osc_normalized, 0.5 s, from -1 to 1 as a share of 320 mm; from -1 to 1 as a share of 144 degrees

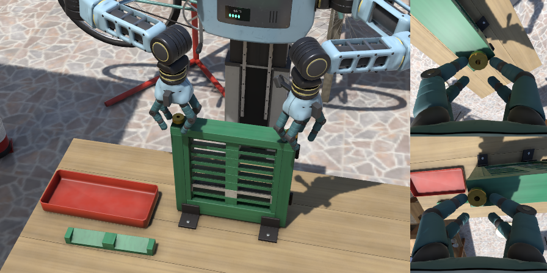R 462 -130 1101, 0 0 -100, 9 100 0, 33, tips 19 -25 131, 19 25 131, -19 25 131, -19 -25 131. L 457 158 1101, 0 -1 -100, -74 67 0, 32, tips 19 24 131, 19 -24 131, -19 -24 131, -19 24 131. Base. Camera 1393 150 1987, -70 -16 -69, -21 98 -2

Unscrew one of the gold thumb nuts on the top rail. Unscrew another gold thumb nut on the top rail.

[-0.002, -0.002, -0.002, 0.000, 0.000, 0.000, 0.67, 0.000, 0.031, 0.000, 0.000, -0.015, 0.000, 0.000, -0.015, 0.000, 0.000, 0.015, 0.000, 0.001, -0.001, -0.002, 0.000, 0.000, 0.000, 0.68, 0.000, -0.034, -0.001, 0.000, 0.015, 0.000, 0.000, 0.015, 0.000, 0.000, -0.015, 0.000, 0.000, 0.000, 0.000]
